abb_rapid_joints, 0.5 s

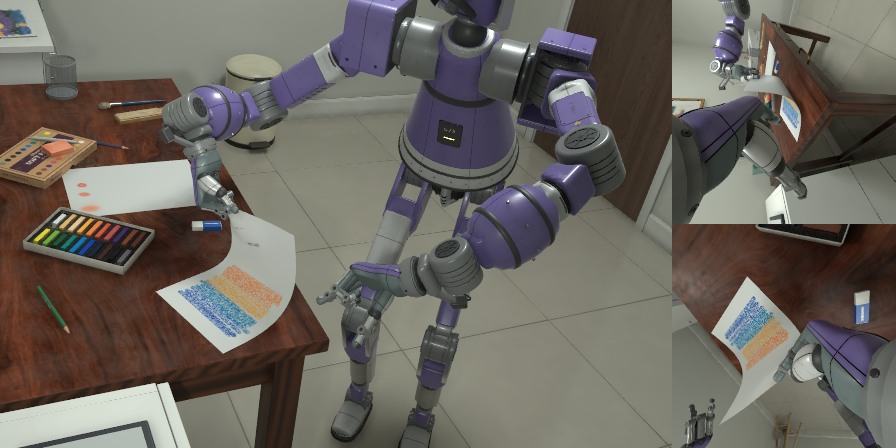R joints 28 46 17 101 86 -94 109, 444 -305 125, 29 93 -21, -1 -22 -98, 0, tips 6 57 118, 20 32 117, 6 46 62, -10 43 56. L joints 121 22 -125 68 -2 37 25, 617 -20 114, 56 -43 -71, 62 79 0, 72, tips 15 12 123, 16 -106 124, 6 -44 74, -10 -40 66. Torso joints 395. Camera 1600 241 941, -81 -24 -53, -36 92 13
T_ROB_R: MoveAbsJ [28.1,45.5,16.8,101.1,85.5,-93.9,109.5], vmax, fine, tool0;
T_ROB_R: g_MoveTo 0.0;
T_ROB_R: Set_thumb [5.8,57.3,117.6];
T_ROB_R: Set_index [20.1,31.9,117.2];
T_ROB_R: Set_middle [6.1,46.4,62.2];
T_ROB_R: Set_ring [-10.2,43.1,55.5];
T_ROB_L: MoveAbsJ [120.9,21.5,-124.5,67.5,-2.4,37.0,25.4], vmax, fine, tool0;
T_ROB_L: g_MoveTo 71.9;
T_ROB_L: Set_thumb [15.2,12.3,123.0];
T_ROB_L: Set_index [15.5,-105.5,123.8];
T_ROB_L: Set_middle [5.9,-43.7,74.3];
T_ROB_L: Set_ring [-9.7,-39.7,66.4];
Set_torso [395.1];

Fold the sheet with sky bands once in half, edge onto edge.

T_ROB_R: MoveAbsJ [56.9,45.8,-0.6,59.5,85.8,-101.8,95.5], vmax, fine, tool0;
T_ROB_R: g_MoveTo 0.1;
T_ROB_R: Set_thumb [18.1,76.3,107.7];
T_ROB_R: Set_index [23.8,18.0,106.6];
T_ROB_R: Set_middle [6.2,45.3,62.3];
T_ROB_R: Set_ring [-10.2,42.9,55.6];
T_ROB_L: g_MoveTo 71.7;
T_ROB_L: Set_thumb [15.1,12.0,123.1];
T_ROB_L: Set_index [15.5,-105.6,124.0];
T_ROB_L: Set_middle [5.9,-43.1,74.6];
T_ROB_L: Set_ring [-9.7,-39.7,66.3];
